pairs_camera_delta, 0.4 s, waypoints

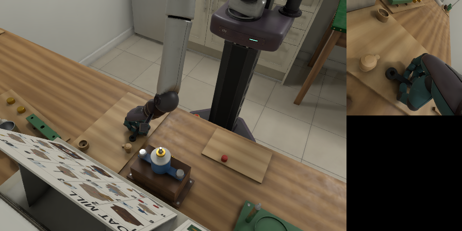R -136 65 915, -3 67 74, -91 -32 26, 4, tips 18 32 107, 19 59 108, 6 43 74, -10 40 66, -22 39 60. Base. Camera 730, 3 -67 -74

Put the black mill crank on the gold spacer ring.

position x=+3 y=-2 z=-3 rotation rx=+0.0 ry=+0.1 rz=-0.3 grip=-4 thumb thumb_x=+1 thumb_y=+14 thumb_z=-7 index index_x=+2 index_y=-13 index_z=-7 middle middle_x=+0 middle_y=+0 middle_z=-4 ring ring_x=+0 ring_y=+0 ring_z=-4 little little_x=+1 little_y=+1 little_z=-4 | base forward=+0 left=+0 turn_left=+0.0
